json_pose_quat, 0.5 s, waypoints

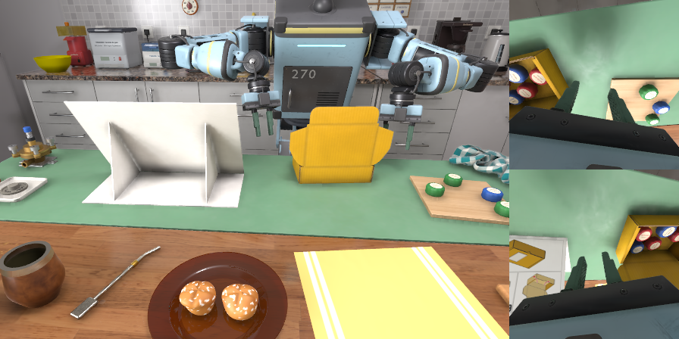R 459 -192 127, 36 14 -92, -35 94 1, 30. L 465 212 96, 19 0 -98, 34 94 6, 54. Base. Camera 1360 -161 442, -89 -6 -44, -7 100 0
{"right": {"position": [0.459, -0.192, 0.127], "rotation": [0.194, -0.173, 0.965, 0.040], "gripper": 0.030}, "left": {"position": [0.465, 0.212, 0.096], "rotation": [0.091, 0.176, 0.980, 0.017], "gripper": 0.054}, "base": [0.000, 0.000, 0.000]}

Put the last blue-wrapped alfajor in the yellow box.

{"right": {"rotation": [0.194, -0.173, 0.965, 0.039], "gripper": 0.029}, "left": {"position": [0.559, 0.342, 0.084], "rotation": [0.154, -0.095, 0.983, 0.039]}}
